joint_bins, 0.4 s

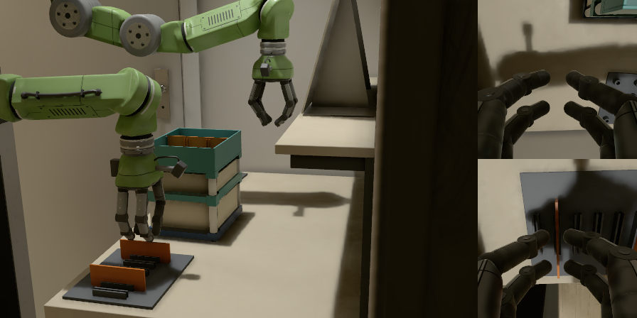R joints -8 -34 58 68 143 112 -117, 392 -156 66, 0 0 -100, -2 -100 0, 13, tips 18 -15 147, 18 14 147, -18 14 146, -18 -14 147. L joints 3 7 55 45 129 136 121, 568 226 210, 0 0 -100, -100 7 0, 15, tips 19 16 146, 18 -15 146, -18 -16 146, -18 16 146. Torso joints 816. Base. Camera 794 -1053 447, -23 94 -25, 97 23 -2

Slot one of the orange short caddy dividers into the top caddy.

128 135 116 122 136 112 136 5 128 132 129 128 123 128 128 125 129 128 132 129 128 128 128 128 128 128 128 31 128 128 128 128 128 128 128 128 128 128 128 128 128 128 128 128
